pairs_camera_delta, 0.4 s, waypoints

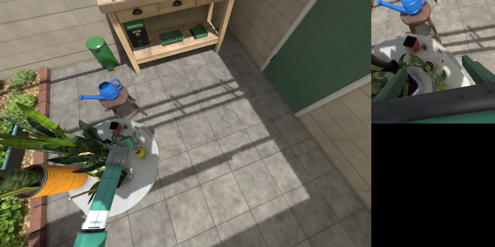R -364 84 741, -29 -33 90, 91 -39 15, 110. Camera 1528, 0 -36 -93

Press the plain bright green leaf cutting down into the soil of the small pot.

position x=-2 y=-4 z=+1
